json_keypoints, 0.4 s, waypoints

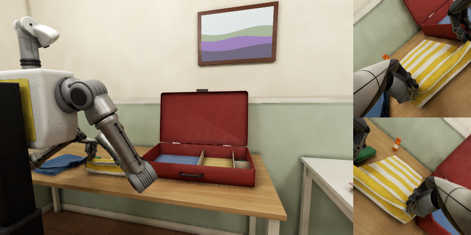R 443 -128 107, 0 0 -100, 99 12 0, 0, tips 17 43 135, 25 57 136, 7 57 136, -11 51 131. L 433 94 106, -1 0 -100, -99 11 1, 0, tips 17 -42 133, 26 -54 136, 6 -54 133, -12 -51 131. Base. Camera -506 -756 509, 95 29 -14, 29 -96 -2
{"right": {"points": [443.8, -127.7, 227.1, 433.4, -129.2, 107.1, 453.2, -126.9, 107.1], "thumb": [17.2, 42.9, 135.1], "index": [24.7, 57.2, 135.7], "middle": [7.1, 56.6, 136.1], "ring": [-11.5, 51.0, 131.4]}, "left": {"points": [434.2, 94.5, 225.6, 423.6, 95.6, 105.6, 443.4, 93.3, 105.5], "thumb": [17.3, -42.0, 132.9], "index": [25.8, -53.7, 135.6], "middle": [6.5, -53.7, 132.7], "ring": [-11.5, -51.5, 131.2]}, "base": [0.0, 0.0, 0.000]}

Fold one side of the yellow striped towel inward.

{"right": {"points": [490.7, -127.7, 222.4, 480.6, -129.4, 102.5, 500.6, -127.0, 102.4], "thumb": [23.0, 82.9, 113.4], "index": [20.4, 35.4, 124.7], "middle": [5.6, 43.5, 129.0], "ring": [-11.5, 50.9, 131.4]}, "left": {"points": [480.6, 94.7, 220.9, 470.4, 95.8, 101.0, 490.2, 93.6, 100.9], "thumb": [21.1, -75.0, 116.0], "index": [18.6, -30.8, 123.9], "middle": [6.0, -48.7, 130.2], "ring": [-11.5, -51.9, 131.0]}, "base": [0.0, -0.3, 0.000]}
